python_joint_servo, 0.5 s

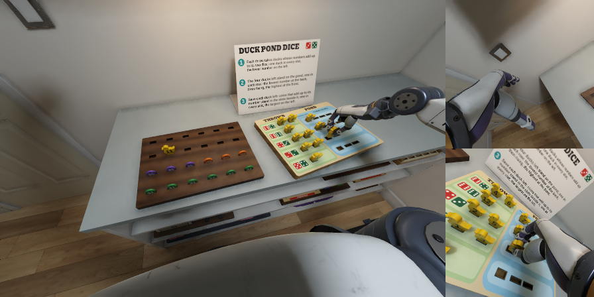R joints 81 104 -86 104 97 -49 -9, 425 -556 869, 0 0 -100, 99 11 0, 8, tips 15 34 125, 23 58 125, 6 57 126, -10 43 56, -22 42 51. L joints 119 49 -75 67 82 -96 17, 607 380 1218, 0 0 -100, -100 0 0, 96, tips 15 12 123, 21 -106 124, 4 -106 125, -13 -107 122, -28 -104 102. Torso joints 580. Base. Head -15 51. Camera 123 -19 1286, 61 -16 -78, -25 -97 0
right.servo_j([1.421, 1.824, -1.505, 1.813, 1.685, -0.846, -0.161])
right.gripper.move(0.008)
right.move_thumb(0.015, 0.034, 0.125)
right.move_index(0.023, 0.058, 0.125)
right.move_middle(0.006, 0.057, 0.126)
right.move_ring(-0.010, 0.043, 0.056)
right.move_little(-0.022, 0.042, 0.051)
left.servo_j([2.079, 0.860, -1.309, 1.177, 1.427, -1.681, 0.298])
left.gripper.move(0.096)
left.move_thumb(0.015, 0.012, 0.123)
left.move_index(0.021, -0.106, 0.124)
left.move_middle(0.004, -0.106, 0.125)
left.move_ring(-0.013, -0.107, 0.122)
left.move_little(-0.028, -0.104, 0.102)
torso.move(0.580)
base.move(0.000, 0.000, 0.000)
head.move(-0.255, 0.893)

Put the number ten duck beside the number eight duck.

right.servo_j([1.419, 1.813, -1.526, 1.789, 1.731, -0.832, -0.247])
right.gripper.move(0.000)
right.move_thumb(0.015, 0.045, 0.122)
right.move_index(0.023, 0.054, 0.123)
right.move_middle(0.006, 0.051, 0.123)
right.move_little(-0.021, 0.041, 0.052)
